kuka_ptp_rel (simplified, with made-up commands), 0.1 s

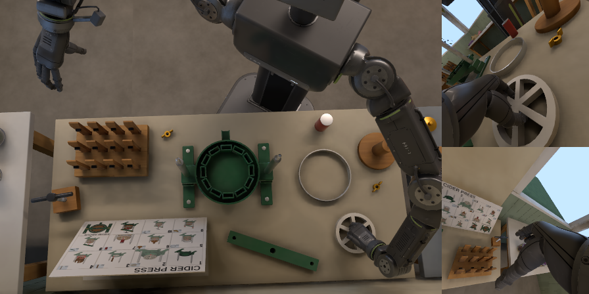R joints 14 115 14 109 -71 73 -156, 421 -381 1274, 0 0 -100, 100 0 0, 81, tips 13 -10 103, 18 89 104, 3 90 105, -11 90 102, -24 88 86. L joints 61 64 -116 54 143 -71 -149, 337 479 736, 0 0 -100, 42 91 0, 18, tips 13 -17 104, 12 -58 105, 5 -38 53, -8 -34 48, -18 -34 44. Torso joints 748. Base. Camera 550 77 2048, -18 -11 -98, -50 87 0

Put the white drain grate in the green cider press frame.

R: PTP_REL {A1 0.06, A2 -0.05, A3 -0.04, A4 0.02, A5 -0.03, A6 0.03, A7 0.00}
L: PTP_REL {A1 2.13, A2 1.92, A3 -0.18, A4 2.96, A5 -1.56, A6 -0.21, A7 1.73}
L: GRIP(2.7)
